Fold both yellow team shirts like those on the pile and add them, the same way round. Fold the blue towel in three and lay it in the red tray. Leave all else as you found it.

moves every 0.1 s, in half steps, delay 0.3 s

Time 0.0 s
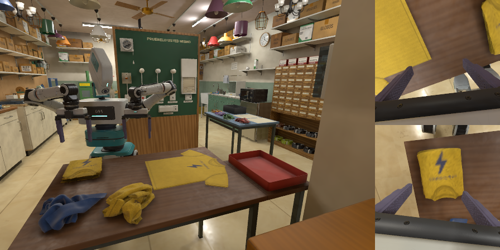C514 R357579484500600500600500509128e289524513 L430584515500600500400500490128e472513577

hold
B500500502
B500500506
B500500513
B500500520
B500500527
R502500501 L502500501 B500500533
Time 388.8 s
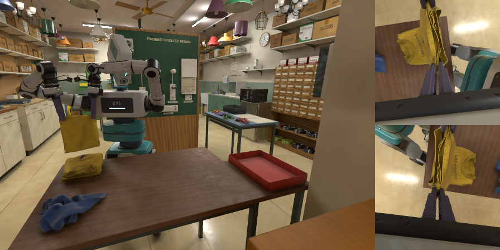C514 R336554496510599510534506406006e271515528 L371553508486599502466493594007e455485513

R499526515509500504500 L499526515509500504500
R499524515509502504500 L499526515509502504500
R499524515509502504500 L499524515509502504500e506512489
R500522513509500504500 L500520513509500504500
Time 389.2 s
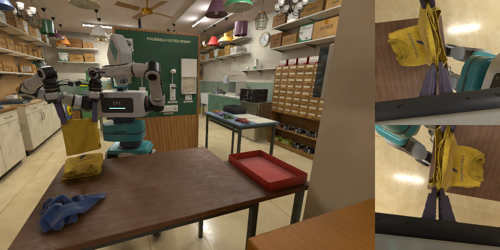C514 R336559499507598517534514407006e271517526 L371559512484598509466486593007e457488510

R500518513509500504500 L500518511509500504500
R499512508509500504500 L499514508509500504500
R498508506510500502500 L500508506509500504500
hold
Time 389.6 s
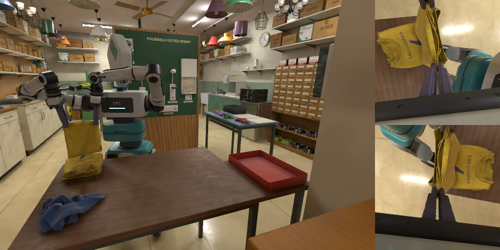C514 R336564502505597524533521408006e272519525 L371563514481597516467479592007e458491508

R500502500502500501500
hold
R500500500
hold
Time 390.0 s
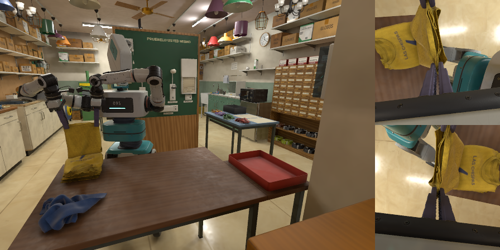C514 R335565503504596528533525409006e272519524 L371565515480596519468475591007e459493506

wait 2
R499502502 L499502502502500501500
R499504504502500501500 L498504506
R499508508 L497508507
R498510512 L496512509
R496512511 L498514512502500501500
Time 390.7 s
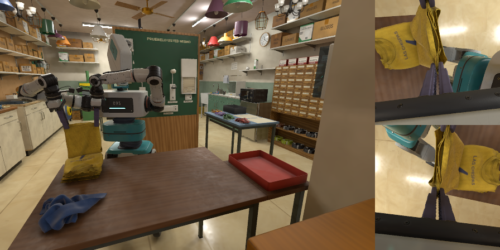C514 R335565503504596528533525409006e272519524 L370565515479596520468474591007e459494506

R496514511502500501500 L497514514
R496514511 L496512511
R496512511 L496512511
R496510509 L497512507502500501500
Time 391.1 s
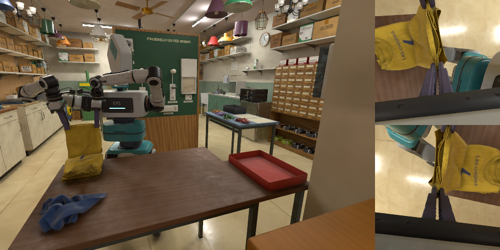C514 R335567505503596528533526409006e271520525 L370567517479596520468474591007e458494506

R500508506502500501500 L499510504
R503506499504500501500 L501506498502500501500
R503504493504500501500 L503504493504500501500
R506504485504500501500 L506502485
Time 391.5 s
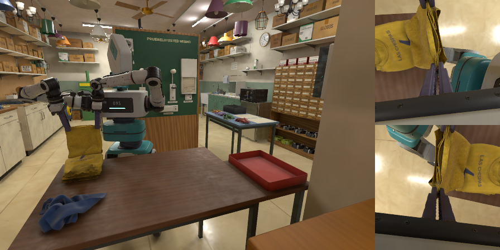C514 R334570507503596529533527409006e270522526 L369570520479595521467473591007e458495505

R508504479 L508502479504500501500e510506497
R509502476504500501500e517488483 L510502474
R511502472e520488480 L511502472504500501500
R511502470502500501500e518496479 L511502472
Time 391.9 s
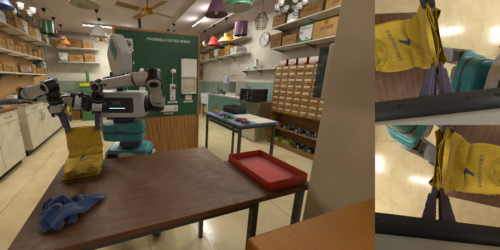C514 R335571505502595532533529410006e272522523 L370571518478595523468471590006e459497504

R511504472504500501500 L511504472504500501500
R508504473 L510504474504500501500
R510504474504500501500e522488482 L510506474504500501500
R511506472504500501500e526480482 L511508472504500501500
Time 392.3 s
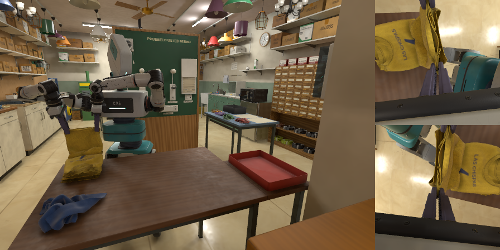C514 R337572499502594534533532411006e276520518 L372571512478594526468468589006e462500502

R511508470503500503500 L511508470504500501500
R511510470503500503500 L511508470504500501500
R511510470504500501500 L511510470504500501500
R511510470504500501500e527494480 L511512470504500501500
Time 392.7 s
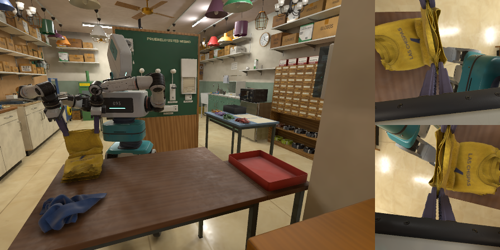C514 R339573493500593537532535412006e282518514 L374573505476593528468465588006e464504501

R511512470504500501500e530486481 L511512470504500501500
R511512472504500501500e530490481 L511512470504500501500
R511514472504500501500 L511514472504500501500
R511518472504500501500 L510516474504500501500
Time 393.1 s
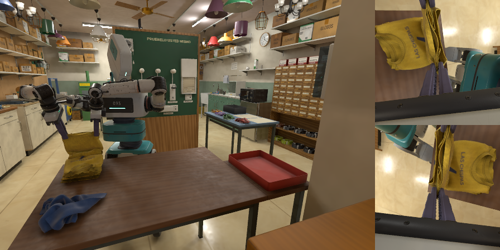C514 R342575487499592540532538413006e288517509 L377575499475592531469462587006e465508499

R511522472 L511520472504500501500
R511526472502500501500 L511526470504500501500
R511528472504500501500 L511530472e498518493
R512530474 L510530474504500501500e496514494
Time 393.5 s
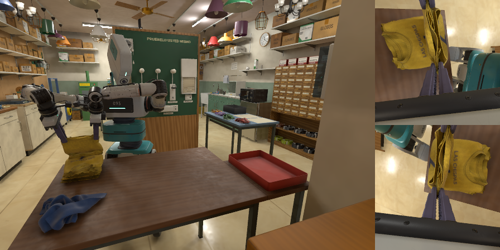C514 R344578481498591542532541414006e293518506 L379578494475591534469459586006e466511498

R511526476502500501500 L508526478e496520492
R507520481502502501500 L506520483502500501500e498520493
R502514488501502503500 L504514489502500501500e500514496
R501508496501500503500 L502506494502500501500e499508497
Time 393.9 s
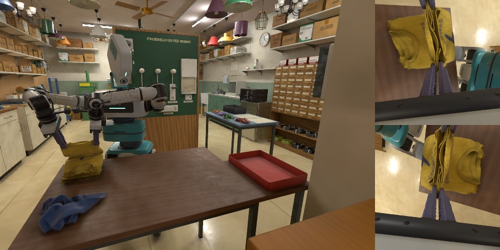C514 R347585475497589545531543416006e300522501 L381585487474589537470456585006e466517496

Le498502499
hold
hold
hold
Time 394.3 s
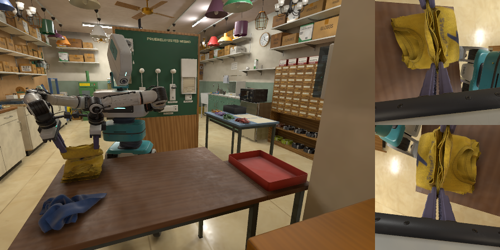C514 R347588473496589546530545416006e302523499 L382587485473589538470455584006e466519495

hold
R501504496502500501500 L501504498502500501500
R502510494504500501500 L502510494504500501500
R504518491504500501500 L504518491504500501500
R505522487504500501500 L505522487504500501500
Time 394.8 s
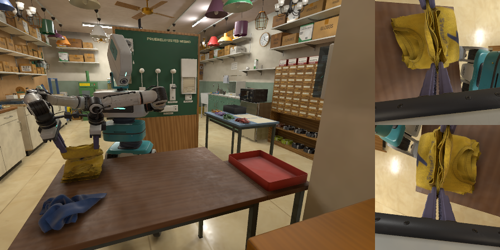C514 R348587472497589546530545416006e303523499 L382587485473589538470455584006e466519495

R506526485504500501500 L506528485504500501500
R507530486504500501500 L506530483
R507530488 L507528488502500501500
R504526489502500501500 L506526489504500501500
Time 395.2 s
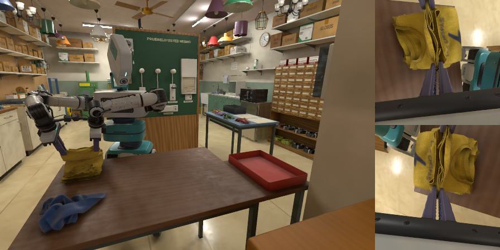C514 R348591470496587549530547417006e307527497 L383591482472587541471452583006e465524494

R503522493504500501500 L503524493
R502522494 L501522492502500501500e494510498
R502522494502500501500 L502520494504500501500e494510498
R502520494504500501500 L501520496504500501500
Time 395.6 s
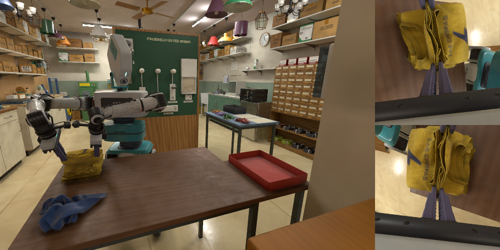C514 R350597467495586551530549418006e312531495 L384597480472586543471450582006e464528493

R501518496 L501520496504500501500
R501516496504500501500 L501516496
R501512498 L501510498502500501500
R500508500502500501500 L501506498504500501500
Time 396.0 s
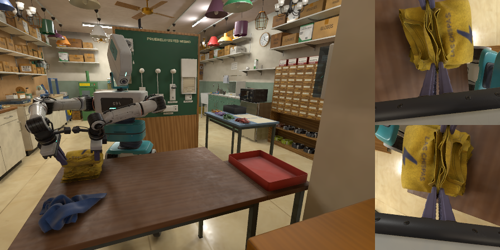C514 R350602466495585553529552420006e315534494 L385602479471585545471448580006e463531492

R500504500501500503500 L500504500
hold
hold
hold
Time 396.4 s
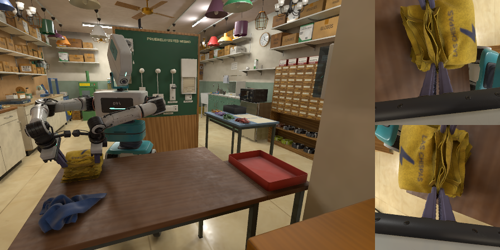C514 R350604466494584554529553421006e317536493 L385604478470583547472446579006e463533492

hold
R501500498496500499500 L501500498496500499500
R501502498493500495505 L501500496493500497505
R501502496493500495500 L501500496491500496500
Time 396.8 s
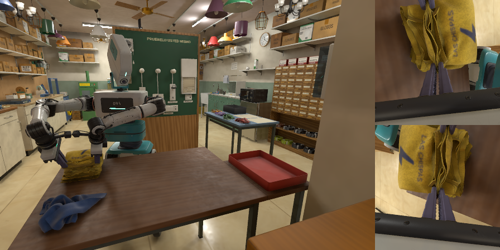C514 R350604466493584554529554421006e317536493 L385604478470583547472446579006e463533492

R500500494493500497511 L502502494491500496511
R503500493491500496500 L503502493493500497500
R502500494491500496512 L502500494493500497517
R502502494491500496500 L502500494493500497500
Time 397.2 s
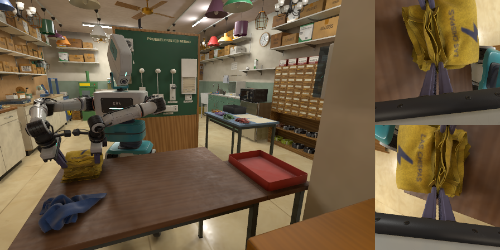C514 R350604465496587550530549418011e314534494 L385604477472587541471452583006e464531492

R503502493493500497500 L503500493491500496500
R504502491493500497500 L504500491491500496500
R504500491491500496500 L502500490490500498500
R506500489489500496500 L502502488490498498500
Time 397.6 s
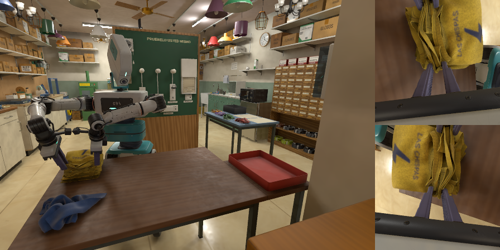C514 R351605464498590544531542415023e310533495 L386604476474590536470457585023e464529493

R507500488491500495500 L503500486491500496500
R507500486491502495500 L504500484491500496500e495482502
R507500486491502496500 L502500484490500498500
R507500486491500496500e494488504 L502500484490500498500
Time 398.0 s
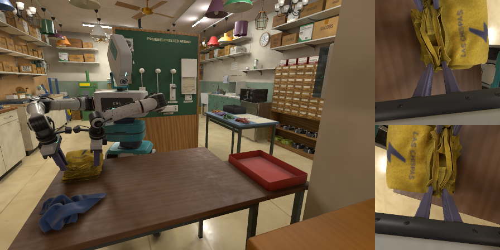C514 R352605461501593537532535412023e308532496 L386604473476593529469464588023e464527493

R510500485491500495500 L503500482491500496500
R510500485491500495500 L503500482491500496500
R508500484491500496500 L503500482490500498500
R508498484493500497500 L504500484492498499500
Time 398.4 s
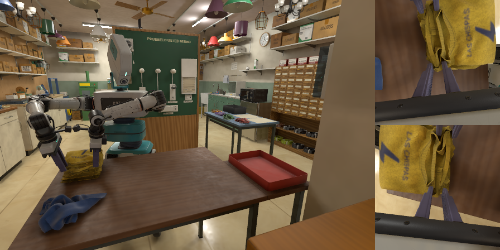C514 R354605458504595531533528410023e307530497 L387604469478595522468471590023e464524494

R507500486493500497500 L504500484492498499500
R507500486495500496500 L502500484494500500500
R507500486495500496500 L502500484494500498500
R510500485494500498500 L502500484494500498500
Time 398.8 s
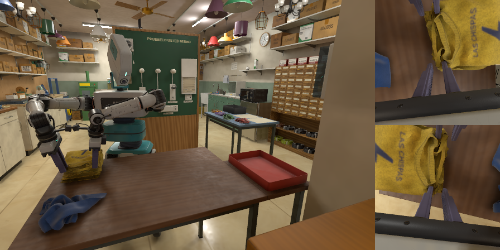C514 R356605455506597525534522408023e306530497 L387605466479596516467478592023e464522494

R509500486494500498500 L503498482494500498500
R507500486494502498500 L503500482494500500500
R507500486495500496500 L502500484494500500500
R507500486495500496500 L504500484
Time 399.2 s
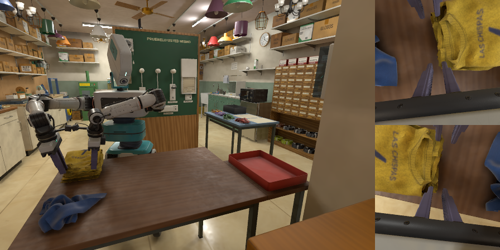C514 R358605452508597522534518408023e307530496 L388604462480597512467482593023e463522494

R506498485 L504498484496500499500
R506492485496500499500 L505494487494500498500
R507486488494500498500 L505486487494500498500
R505476487494500498500 L505476487494500498500
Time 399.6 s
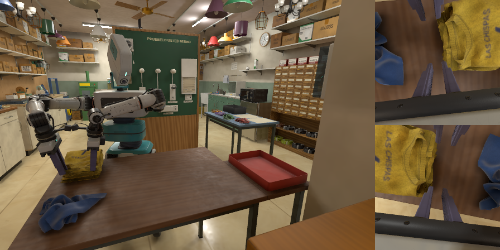C514 R359604448511598519534514407023e308530496 L389604459481598508467485593023e463522494

R504468484494500498503 L505468487e498478506
R506466485 L505464487496500499500
R504468489496500499500 L505466487496500499503
R503474493496500499500 L504474491494500498500
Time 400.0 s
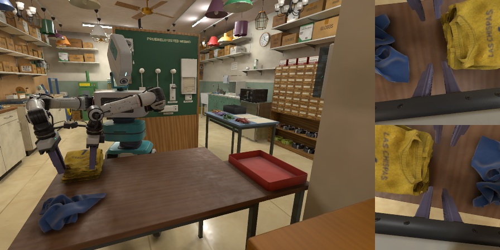C514 R360600445512598515534510407023e309528496 L390599456482598505467489594023e463519495

R500482494496500499500 L502484494
R501492496 L499492497498500499500
R501498498498500499500 L499496497
hold
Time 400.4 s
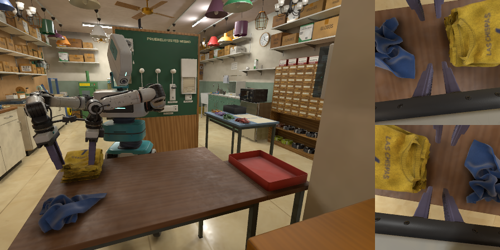C514 R361594443513598512534507406026e309526496 L391594454483599501467493594023e463516495

L500500500
hold
R500500500
hold
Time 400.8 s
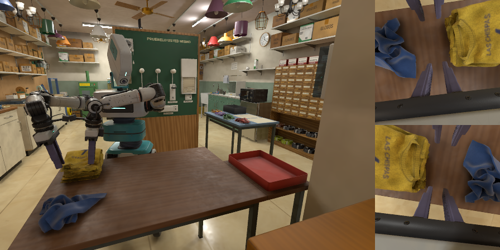C514 R361594443513598511534506406026e309526497 L390593453483599501466493594026e462515496

hold
B500500505
B500500520
R502500501 L502500501 B500500538
R504500500 L504500500 B500500550
R504500500 B500500552
B500500545
B500500529
